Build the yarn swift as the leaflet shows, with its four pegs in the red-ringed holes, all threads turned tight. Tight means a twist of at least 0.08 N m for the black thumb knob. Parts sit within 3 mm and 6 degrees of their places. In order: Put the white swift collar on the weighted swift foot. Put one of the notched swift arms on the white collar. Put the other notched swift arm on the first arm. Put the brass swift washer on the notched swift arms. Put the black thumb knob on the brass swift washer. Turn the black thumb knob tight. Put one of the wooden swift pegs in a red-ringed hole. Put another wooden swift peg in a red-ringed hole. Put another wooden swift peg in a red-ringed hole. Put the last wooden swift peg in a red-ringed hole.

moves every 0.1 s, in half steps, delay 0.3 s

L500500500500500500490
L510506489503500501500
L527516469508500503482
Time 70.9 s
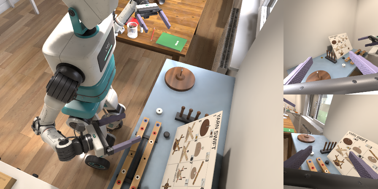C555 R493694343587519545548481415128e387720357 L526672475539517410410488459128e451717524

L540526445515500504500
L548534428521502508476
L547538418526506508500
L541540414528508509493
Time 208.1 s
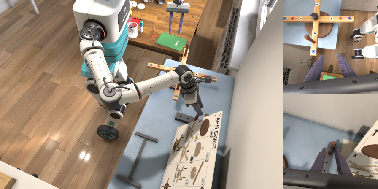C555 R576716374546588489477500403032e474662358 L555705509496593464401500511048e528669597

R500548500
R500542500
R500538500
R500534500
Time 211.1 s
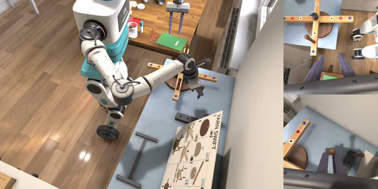C555 R582716404546589504508500400013e484664364 L555705509496593464401500511048e528669597

R542476591500472500500
R536480589500474500500
R528492582501478497500
R520508568501484497500
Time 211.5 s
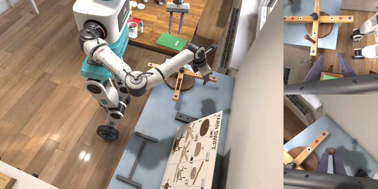C555 R592712424544589515532500405013e497663374 L555705509496593464401500511048e528669597

R510524540500492500500
R502528514
R501518502
hold
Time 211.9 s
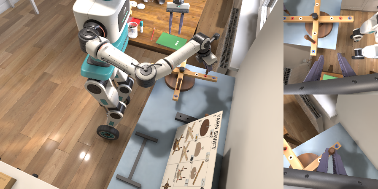C555 R598711441542588521545500411013e507662385 L555705509496593464401500511048e528669597

hold
hold
R499502498
R501502497
R501504497
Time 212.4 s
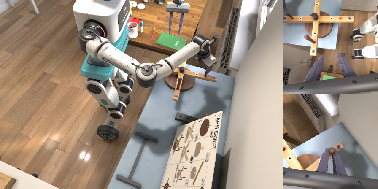C555 R598715442542588521545500411013e507664386 L555705509496593464401500511048e528669597

hold
R500506500
R500506500
R500508500
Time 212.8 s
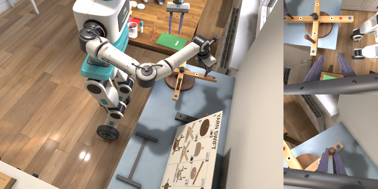C555 R598715441542588521545500411013e507664386 L555705509496593464401500511048e528669597

R500506500
R500504500
hold
hold
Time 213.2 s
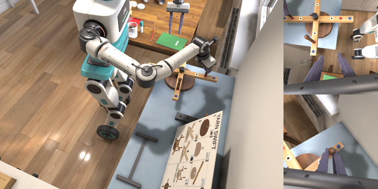C555 R598717441542588521545500411013e507665386 L555705509496593464401500511048e528669597

hold
R501504502
R501506502
R501508502
R501508502
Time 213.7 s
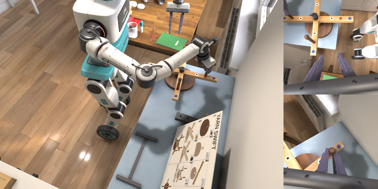C555 R598717441542588521545500411013e507665386 L555705509496593464401500511048e528669597

R501510502
R500508500
hold
R498502501
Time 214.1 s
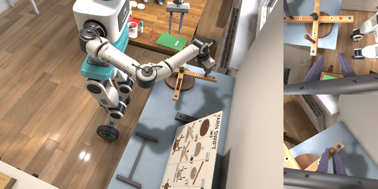C555 R598719442542588521545500411013e507666387 L555705509496593464401500511048e528669597

hold
hold
R499500498500500500527
hold
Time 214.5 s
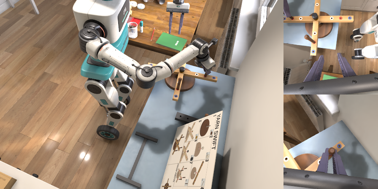C555 R598720442542588521545500411013e507666387 L555705509496593464401500511048e528669597

R500500500
hold
hold
hold
hold
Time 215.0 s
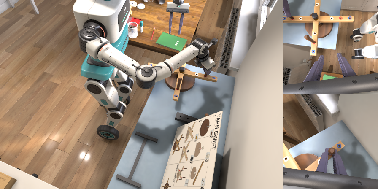C555 R598720442542588521545500411025e507666386 L555705509496593464401500511048e528669597

hold
hold
R496482497
R491464495
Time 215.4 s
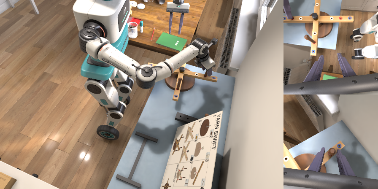C555 R598720442542588521545500411040e507666386 L555705509496593464401500511048e528669597

R482458491500502500500
R473462484500504500497
R464474466500512500500
R459486447500520500500
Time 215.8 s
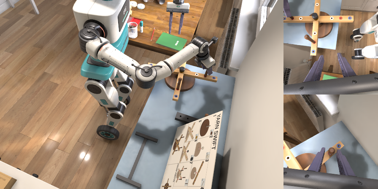C555 R597716441542588521545500411040e507665385 L555705509496593464401500511048e528669597

R464496424501526502500
R476502407501530502500e457490456
R486504402501534502500
R493502403501536502500
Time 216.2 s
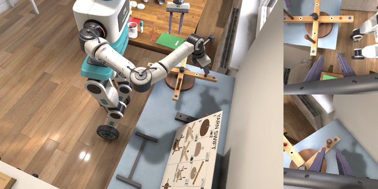C555 R590710434544588517537499407037e501662377 L555705509496593464401500511048e528669597

R497500406498534501497
R498498408498534501500
R501498409500534500500
R500498407500534500500
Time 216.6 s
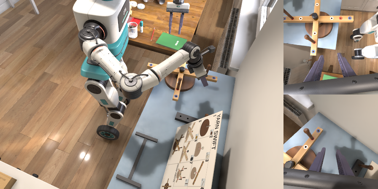C555 R586710413546588506512501401037e492661369 L555705509496593464401500511048e528669597

R498500403500534500500
R498502403500534500495
R496510413497530499500
R494518427497524499500
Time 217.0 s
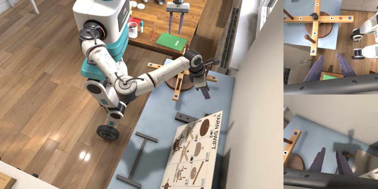C555 R586710392546589494486500401037e487660365 L555705509496593464401500511048e528669597

R494526456500514500500
R498528481500508500500
R499520494
hold
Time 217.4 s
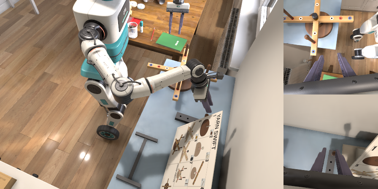C555 R585712373544588483464500407032e484661363 L555705509496593464401500511048e528669597

R500500500
hold
R500504500
R498522501
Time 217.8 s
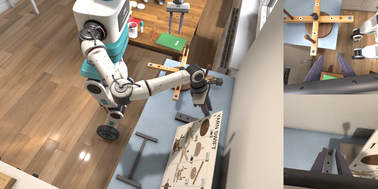C555 R585716371543588482461500408032e484662363 L555705509496593464401500511048e528669597

R498540501
R498550501
R500548500
R500544500
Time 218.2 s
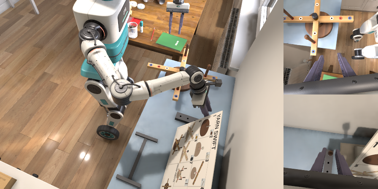C555 R585719371543588482461500408032e483663363 L555705509496593464401500511048e528669597

R500538500
R501534502
R500530500
R500518500
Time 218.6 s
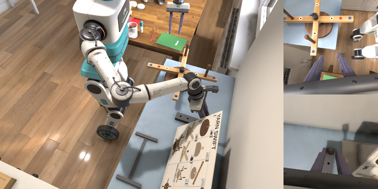C555 R585730371543588482461500408032e483667364 L555705509496593464401500511048e528669597

hold
hold
R500500500500500500468
R500500500
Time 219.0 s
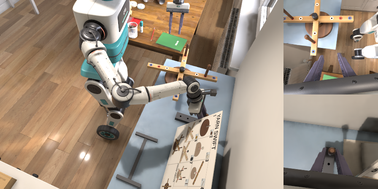C555 R585735371543588482461500408032e483670364 L555705509496593464401500511048e528669597

hold
hold
hold
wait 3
R500480500e501484497
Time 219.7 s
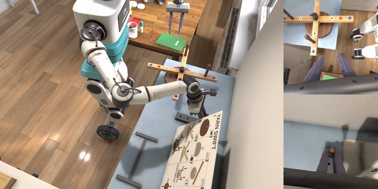C555 R585735371543588482461500408013e483670364 L555705509496593464401500511048e528669597

R500460500
R498450501
R498452505500498500500
R498448523500488500500
R495444545500478500500
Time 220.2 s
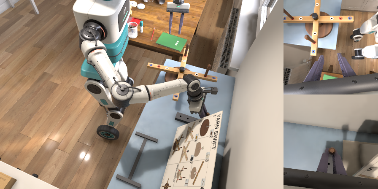C555 R585730371543588482461500408013e483667364 L555705509496593464401500511048e528669597

R492450566500470500500
R488458577500466500500
R485468580500464500500
R484474578501464502500
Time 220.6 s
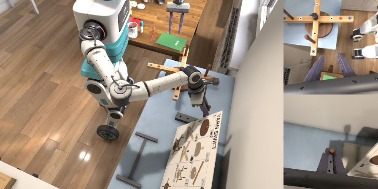C555 R584719376545588486469500405013e482663363 L555705509496593464401500511048e528669597

R483480575501464502500
R480484574500464500500
R478488570500464500500
R475488568501464502500
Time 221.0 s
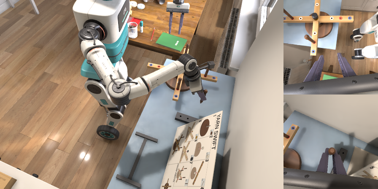C555 R581711393547588498496500400013e482661362 L555705509496593464401500511048e528669597

R474490566501464502500
R472492567500464500500
R469494566502464499500e500498500
R466496563503464501500e503494501
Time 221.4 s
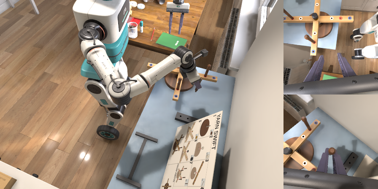C555 R576708409546588510523499403013e482661362 L555705509496593464401500511048e528669597

R463496562501464502500
R461496561500464500500
R458496560500464500500
R453498560501464502500
